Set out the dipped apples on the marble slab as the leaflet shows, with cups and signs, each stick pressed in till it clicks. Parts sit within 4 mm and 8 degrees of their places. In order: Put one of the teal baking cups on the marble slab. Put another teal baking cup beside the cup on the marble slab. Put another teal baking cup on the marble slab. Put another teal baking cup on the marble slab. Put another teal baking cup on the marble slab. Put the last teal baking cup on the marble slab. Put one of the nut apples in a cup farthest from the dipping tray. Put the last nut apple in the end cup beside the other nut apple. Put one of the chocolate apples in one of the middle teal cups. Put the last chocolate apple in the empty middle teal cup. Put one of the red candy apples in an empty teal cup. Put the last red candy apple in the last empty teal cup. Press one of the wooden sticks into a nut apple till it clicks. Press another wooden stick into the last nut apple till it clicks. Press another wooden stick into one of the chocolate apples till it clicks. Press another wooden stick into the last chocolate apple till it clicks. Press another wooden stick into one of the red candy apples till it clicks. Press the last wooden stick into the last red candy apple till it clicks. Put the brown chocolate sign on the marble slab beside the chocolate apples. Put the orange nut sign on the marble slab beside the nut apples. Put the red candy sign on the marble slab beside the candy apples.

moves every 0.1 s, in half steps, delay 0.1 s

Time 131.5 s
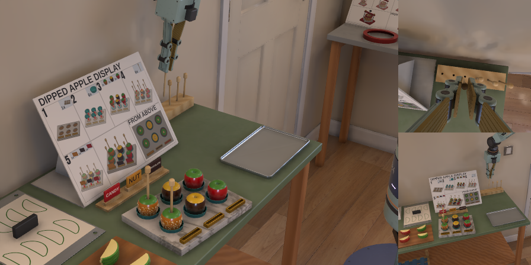C528 R484677708483598507556504583012e601535686

R529480402
R524502395
R521506392
R515508391
R511508390498498498500
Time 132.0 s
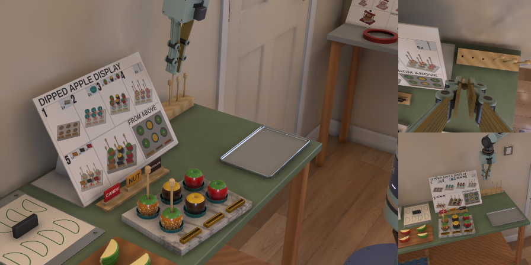C528 R490673682484598509556502583012e606531672

R507508389
R505508389497500497500
R505506391497500497500
R503508392
R501508390498500498500
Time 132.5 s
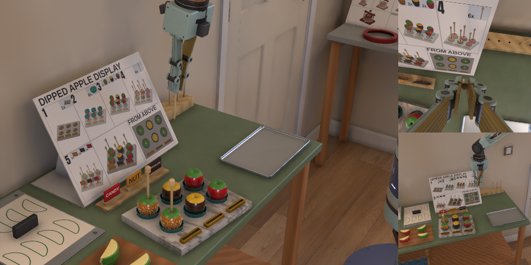C528 R492675652486599509556501583012e605532658

R499508389
R499508389
R499508391
R501508390
R499508389496498499500
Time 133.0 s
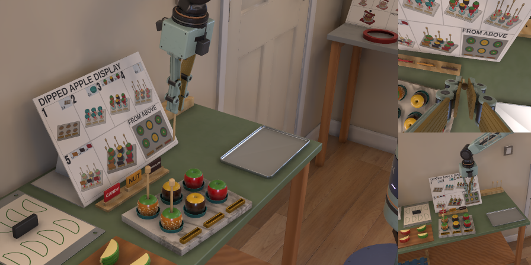C528 R492677620487599509556500583012e602537644

R499508389
R497510391498500498500
R498512393
R498512402
R501516429
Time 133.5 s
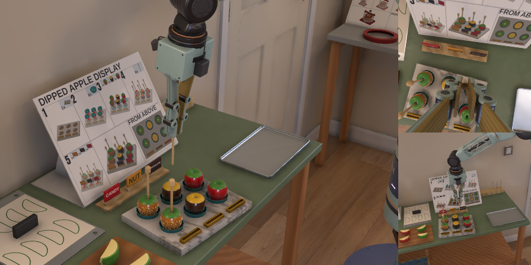C528 R492679594489599510556498583012e597545628

R501520457
R499516484
hold
R500498502
hold
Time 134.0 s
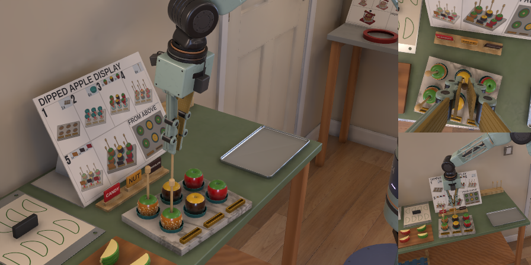C528 R492683586488599509556499583012e597546625

hold
R498502500
R498506500
R498510500
R500510500
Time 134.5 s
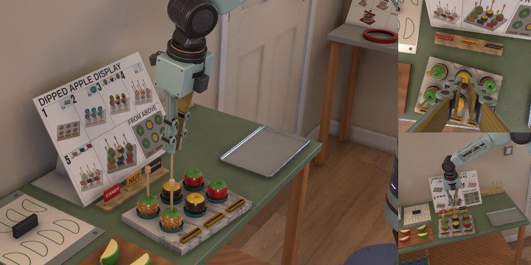C528 R491684586488599509556499583012e596547625

R500512500
R500512500
R500512500
R502512500
R500512500
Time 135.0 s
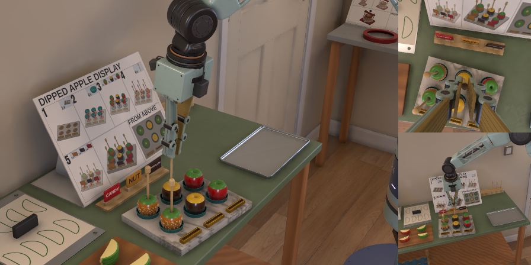C528 R491687586488599509556499583012e595548625

R500514500
R500516500
R500518500
R500514500
R500516500
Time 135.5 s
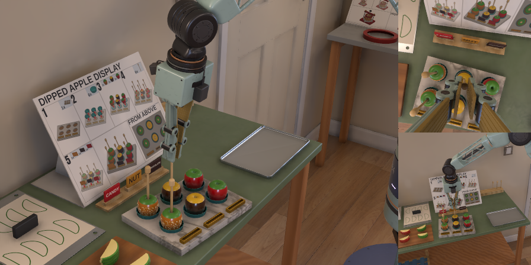C528 R491689586488599509556500583012e594549624

R500520500
R500524502
R500526502
R500520502
R500518500
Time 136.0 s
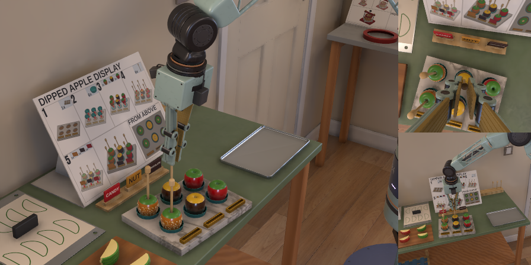C528 R491691586488599509556500583012e594549624

hold
hold
R500512500
R500506500
R500502500500500498513
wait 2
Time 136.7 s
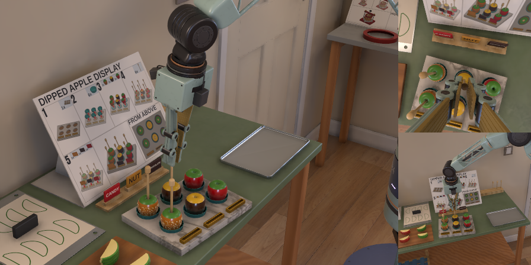C528 R491692586488599509556499583016e593550624

R500498502
hold
hold
hold
R500470500
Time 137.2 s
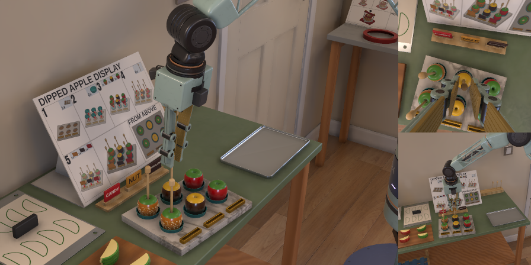C528 R491692586489599509556499583025e593550624

R499438504
R500410518
R498410536500500500500
R497422563
R496444585498500500500
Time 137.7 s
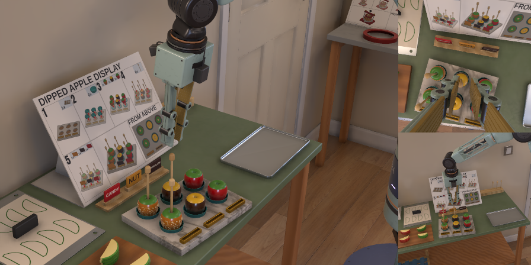C528 R491673591488599508556500583025e600541631

R495478601500500500500
R495500609
R495516611502500500500
R494518613
R497516612
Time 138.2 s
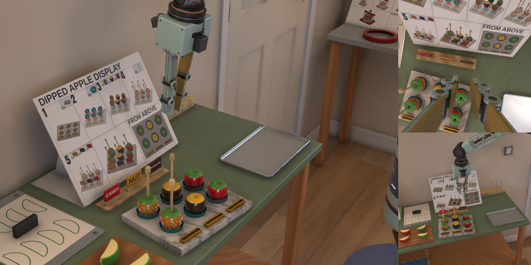C528 R490670619487599507555501583025e603536646

R495518609502502502500
R495520609
R495518609502500502497
R495518609
R497516610
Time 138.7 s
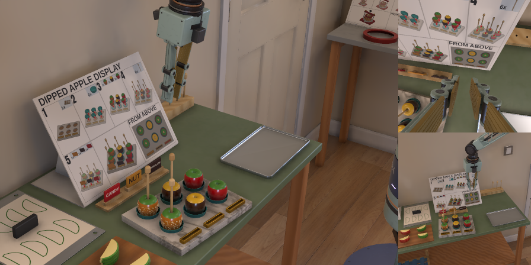C528 R488675648486599506555503583022e602534660

R495516609
R495518611502502502500
R495518611
R495518609
R495518609
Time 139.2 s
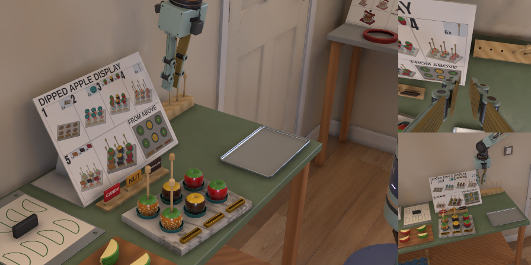C528 R487680678485599506556504583022e600535674

R495518609503500503500
R495518611
R495518609
R496522607
R495522599
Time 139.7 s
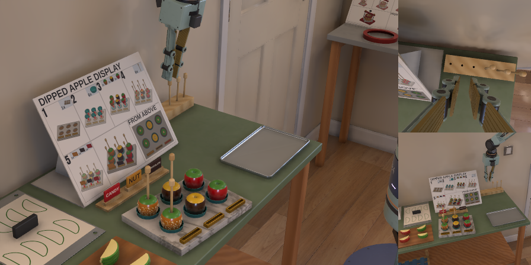C528 R486685707484599506555504583022e597538689

R496524577
R497526551
R499516522
hold
hold
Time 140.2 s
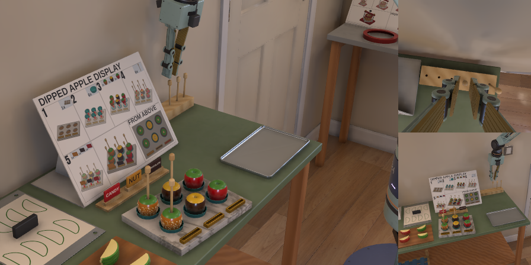C528 R485690722484599506556504583022e595541695

hold
R500514500
R500528500
R498538500
R500534500
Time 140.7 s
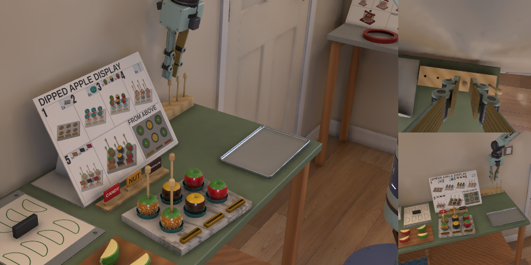C528 R485694722484598507556503583022e593542695

R500526500
R500518500500500500478
R500510500
R500506500
hold
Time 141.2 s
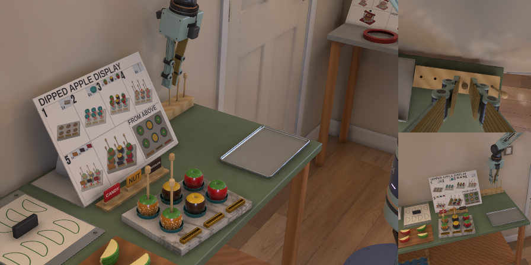C528 R485699722484598507556503583014e590544695

hold
hold
R500502500
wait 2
R500474502
R500444502
R503412495
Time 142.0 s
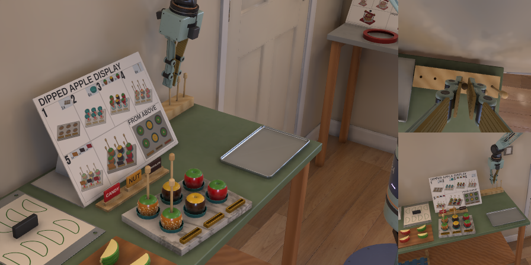C528 R485696722484598507556503583012e593542695

R504404482
R509418449
R512444417
R515476393502500498500
R518492385
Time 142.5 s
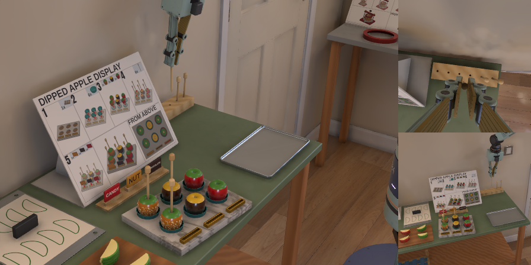C528 R487676709483598508556503583012e603533685

R518500385500500500500
R518502385
R518504385
R516504385498498498500
R516504385
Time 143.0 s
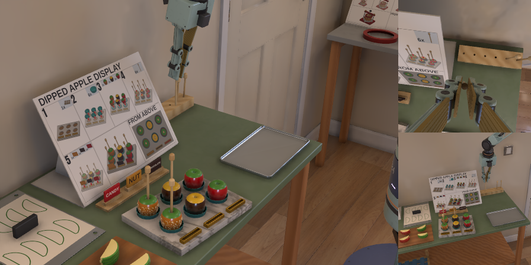C528 R492676679483598510556502583012e607530670

R516504385
R516504385498500500500
R516504385
R516504387498500500500
R516504387
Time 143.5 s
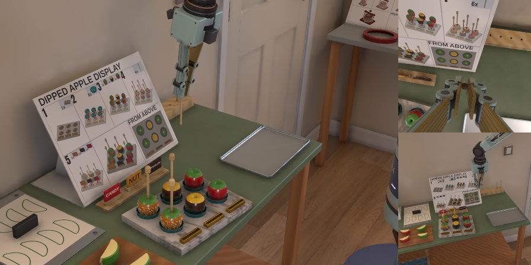C528 R497677648483598511556500583012e609530656

R514504386
R514504386498500500500
R516504387
R516504385498498500500
R514504384498498500500
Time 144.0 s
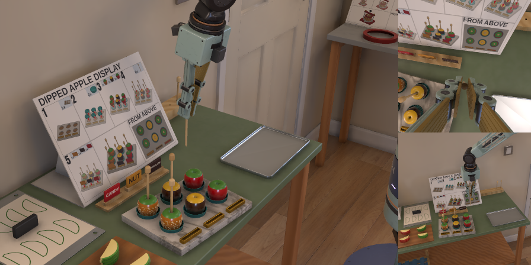C528 R501678618483598512556500583012e609533641

R514506386
R514506386500500500500
R516504387
R514506386
R514508397
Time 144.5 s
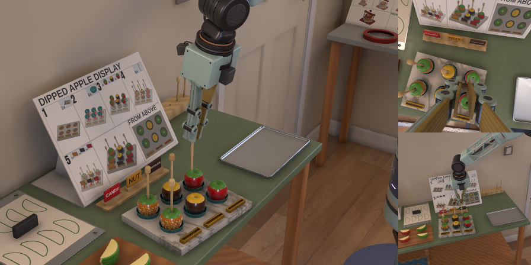C528 R505679587483598513556498583012e608538624

R510514422
R506520454
R502516482
hold
R500500502
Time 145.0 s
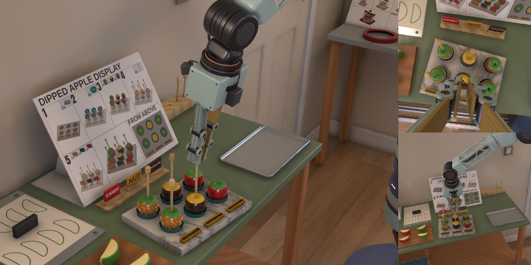C528 R507683572483598513556499583012e608541618

hold
hold
R500504502
R500506502
R500510500
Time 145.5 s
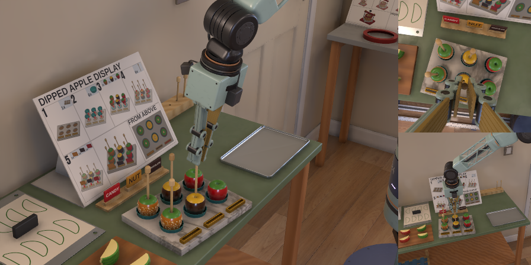C528 R507683573483598512556500583012e607541618

R500510500
R500512500502500502500
R500512500
R500512500
R500510500
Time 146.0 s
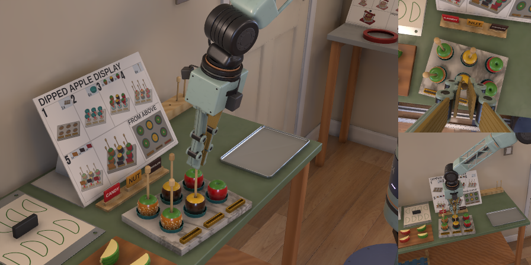C528 R507686573482598513556500583012e607542617

R500510500
R500512500
R500516500
R500516500
R500514500
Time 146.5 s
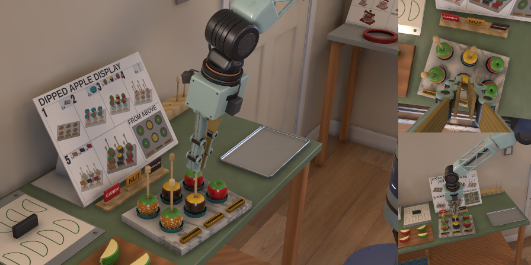C528 R507689573482598513556500583012e606543616

R500516500
R500520500
R502524500
R502526502
R502520502
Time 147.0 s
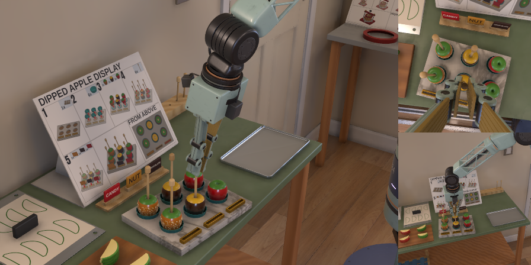C528 R507691573482597513556500583012e605544616

hold
R500516500
hold
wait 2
R500508500
R500502500498500498513
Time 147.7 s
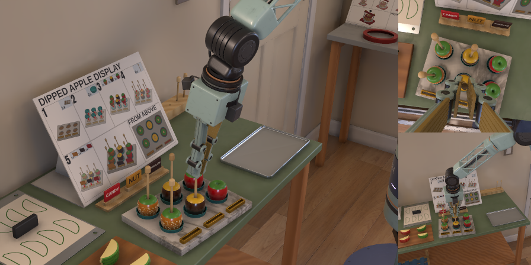C528 R507691573482597513556500583011e605544616

hold
hold
R500500500
hold
hold
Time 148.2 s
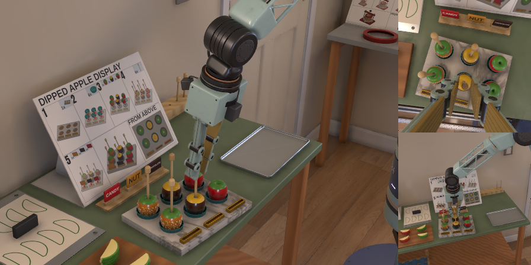C528 R507692573483598512556500583025e605544616

hold
R500472502
R499440504
R501410515
R498410530
R493434560
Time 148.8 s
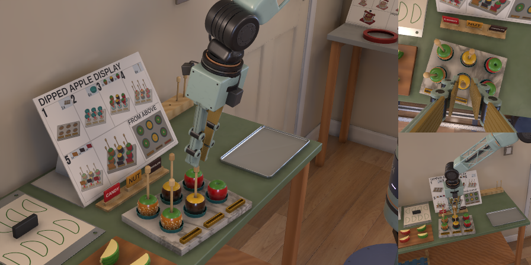C528 R507678575482598512556500583025e610538621

R492468586
R488498604498500498500
R489508608
R489512610
R491510609
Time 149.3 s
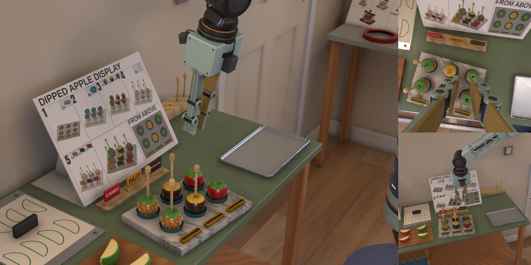C528 R504673599483598510555501583025e612532636

R491512609
R491512609500500500500
R491512609
R489510610
R490512606
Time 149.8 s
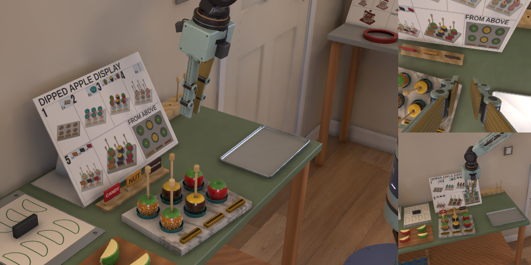C528 R502676628483598508555502583025e611529650

R489512608502502500497
R491512609
R491510609502500500500
R490510606
R489512608502500498500
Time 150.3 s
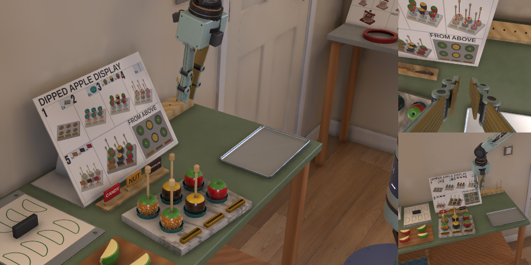C528 R499679657483598508555503583022e610529664

R489512608
R489512608
R491512609502502500500
R489512608
R489512608502500500500
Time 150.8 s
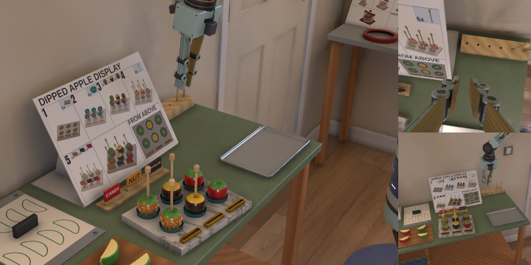C528 R496682686484598507556503583022e606531678

R489512608
R489512608502500500500
R489512608
R490512604
R491514598
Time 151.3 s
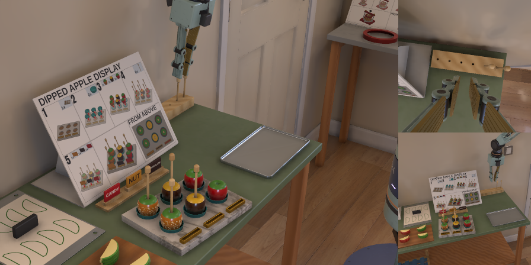C528 R493685715485599506555504583022e602535692

R493522572
R494526546
R498516520
R501504506
hold
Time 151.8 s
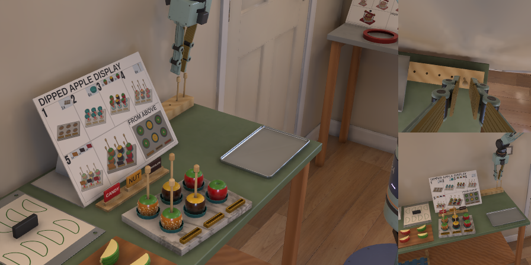C528 R492690729484599506555503583022e599538698

hold
R500514498
R500528500
R498538500
R500534500
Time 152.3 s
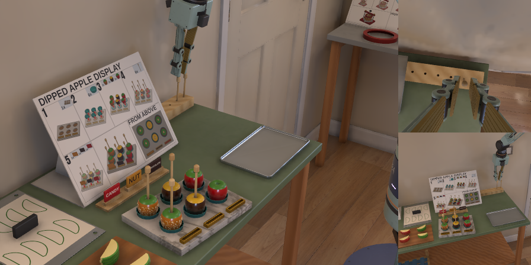C528 R492694729484598507555503583022e596540699

R500524500
R500516500500500502478
R500512500
R502508500
R500504500
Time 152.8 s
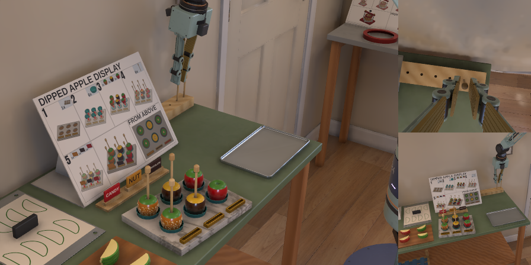C528 R492699729484598507555503583013e595541699

hold
hold
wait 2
R502476500
R502446498
R506414491
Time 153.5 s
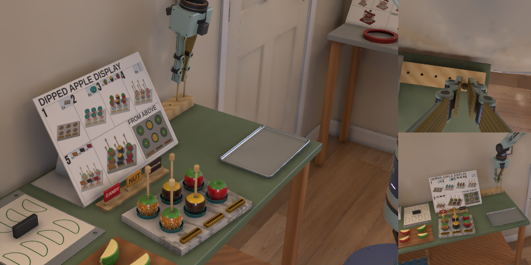C528 R493694729483598507555503583012e598539698

R505408478500500498500
R508434442
R510470406
R510496386501500496500
R511498382
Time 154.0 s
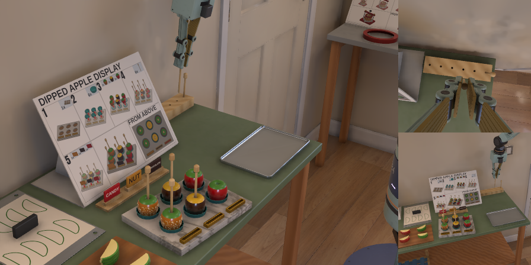C528 R495680708484598509556502583012e606532688

R510500386
R512500386497500497500
R512500384
R512500384
R510498384
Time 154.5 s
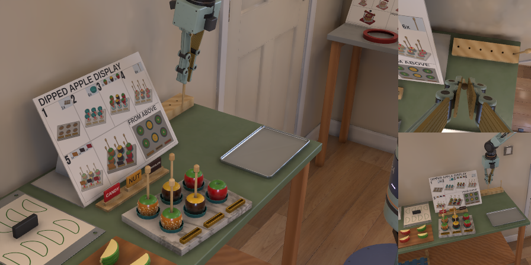C528 R498680681485598509556501583012e608530673

R510500384497500497500
R512500384
R510500386
R510500386
R510500386497498497500
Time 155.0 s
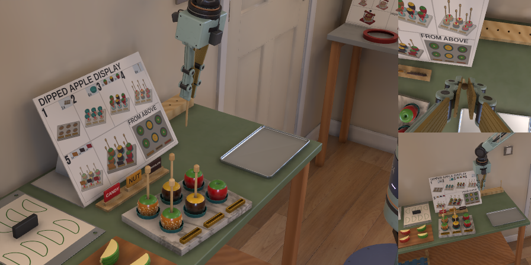C528 R501680650486599509556500583012e609530659

R512500384
R510500384
R510502386498500498500
R510500386
R512500388
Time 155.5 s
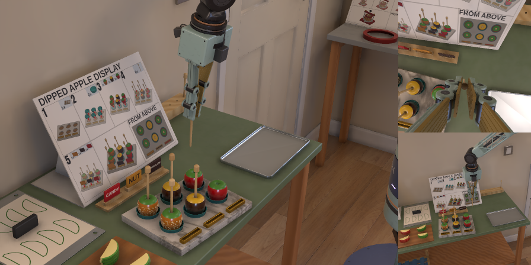C528 R504679620487599510556499583012e609532644

R510502396
R506512422
R504520454
R500516482
hold
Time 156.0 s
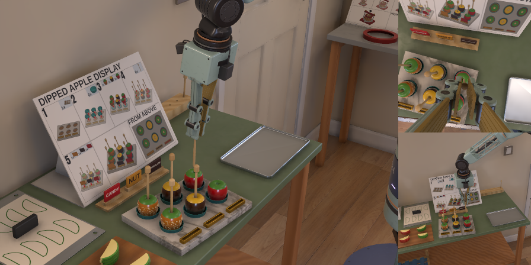C528 R506682602487599510556499583012e607536634

hold
R500500500
R500502500
R500504502
R500506502498500498500
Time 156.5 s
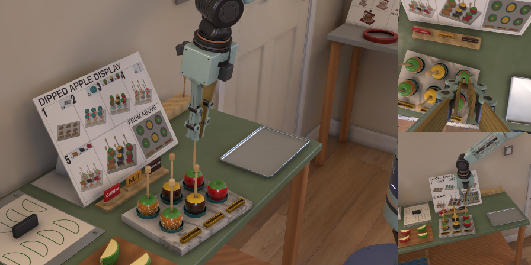C528 R506683602488599509556500583012e607535635

R500508502
R500510502
R500512500
R500512500
R500512498
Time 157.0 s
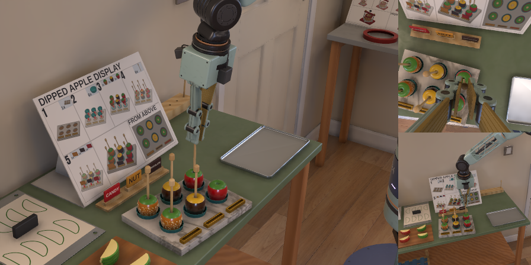C528 R506685602489599508556500583012e606537635

R500510500
R500512500
R500512500
R500516500
R500516500
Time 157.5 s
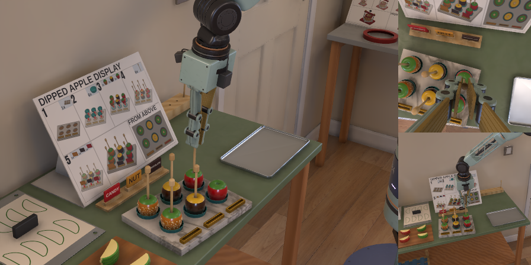C528 R505688602489599508556500583012e604538634

R500514500
R500516500
R500520502
R502524502
R502526500
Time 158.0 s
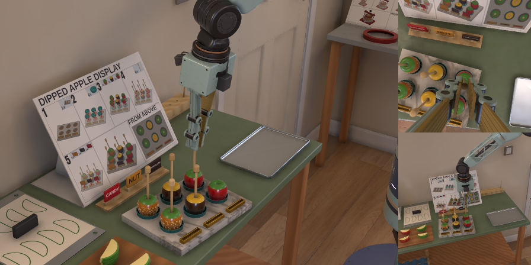C528 R505690602488599508556500583012e604538634

R502520500
hold
R500516502
hold
hold
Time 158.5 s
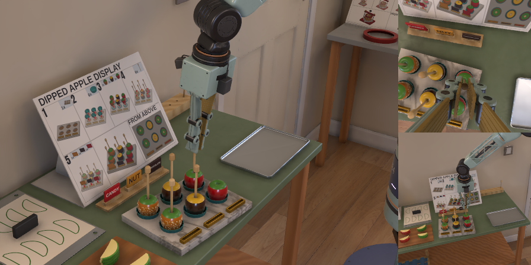C528 R505691602488599508556500583011e603539634

R502508500
R502502500500500500513
hold
R500502502
hold
hold
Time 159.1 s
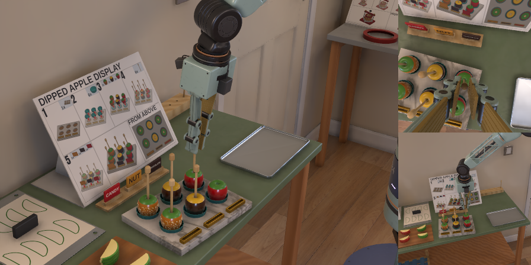C528 R505691602488599508556500583025e603538634

hold
hold
hold
R500470500
R501442504
R501422523
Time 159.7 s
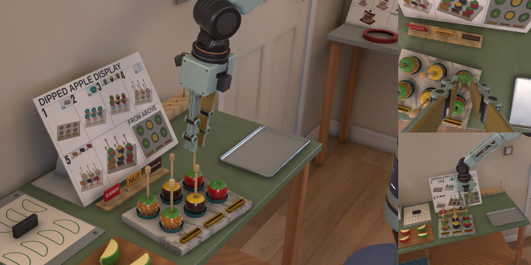C528 R506685602488599508556500583025e606536635

R496428546
R494456576500500500500
R494488597
R493510609
R495512609
